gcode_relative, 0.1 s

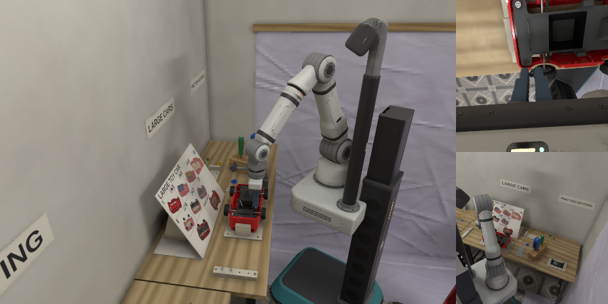R 184 428 144, 0 0 -100, 50 -86 0, 8. Camera -390 1251 867, 58 -68 -45, -76 -65 -2

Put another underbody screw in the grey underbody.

G91 G1 X11.2 Y-20.6 Z-0.8 A0.3 B0.1 C0.0 S5.5
